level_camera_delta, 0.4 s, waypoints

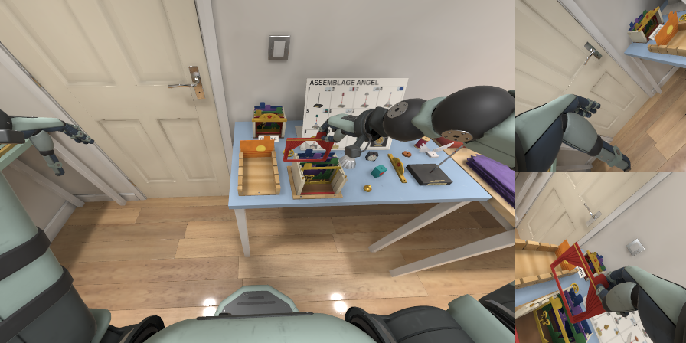R 198 320 374, -6 97 22, -41 -22 89, 0, tips 18 54 93, 18 64 107, 3 57 107, -8 27 57. L -412 272 277, 0 100 0, 3 0 -100, 81, tips 13 10 103, 18 -89 104, 3 -89 105, -11 -90 102. Base. Camera 1362, 0 77 64, 100 0 0

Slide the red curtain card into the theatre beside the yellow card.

R568526487500500500500t500511490i500495499m500495499r500500501 L501499500500500500500 B500500500
